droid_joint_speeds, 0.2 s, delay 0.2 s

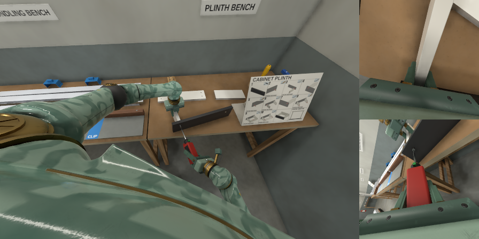R joints -4 10 -40 93 -130 34 -28, 313 75 54, 37 84 -41, 55 -55 -63, 42. L joints 57 30 -78 60 91 -84 -80, 511 263 44, -1 1 -100, 70 -71 -2, 18. Torso joints 461. Base. Head 25 55. Camera 96 31 667, 51 24 -82, 43 -90 0

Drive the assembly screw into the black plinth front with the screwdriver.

[0.01, -0.02, 0.00, 0.00, -0.03, 0.01, 0.02, 0.71, 0.00, 0.00, 0.00, 0.00, 0.00, 0.00, 0.00, 1.00, 0.000, 0.000, 0.000, 0.00, 0.00, 0.00]
